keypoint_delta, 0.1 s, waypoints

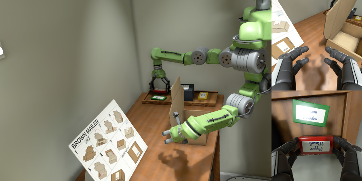R 74 811 1951, 0 100 0, -93 0 37, 90, tips 18 -55 147, 18 51 147, -18 51 147, -18 -54 147. L 86 745 1218, -27 57 77, 94 0 33, 45, tips 19 31 146, 18 -31 146, -18 -31 146, -18 31 147. Base. Camera 1638, -4 38 92, 99 12 0

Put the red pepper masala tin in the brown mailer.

R499489501487499504515499493t500514500i500478499m500478499r500523500 L499500500496502499504501502t500500500i500500500m500499500r500500500 B500500500
